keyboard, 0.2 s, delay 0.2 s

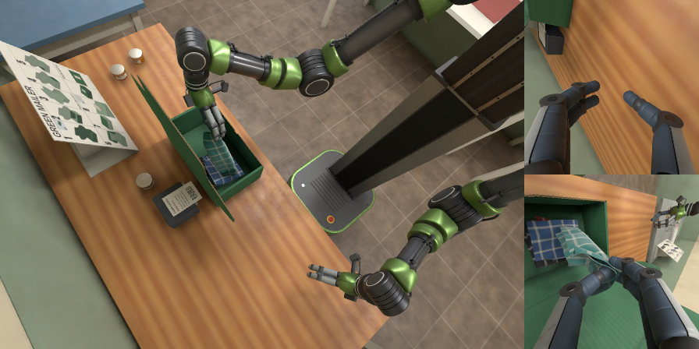R -55 661 349, 38 70 -61, 47 -71 -52, 0, tips 0 -6 147, 12 5 148, -12 6 148. L 269 802 -48, -63 74 21, 71 67 -23, 33, tips 0 25 145, 12 -25 147, -12 -25 147. Base. Camera 934, 11 94 32, 99 -12 0

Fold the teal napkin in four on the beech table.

R> d12 f11 s16 i1 L> x1
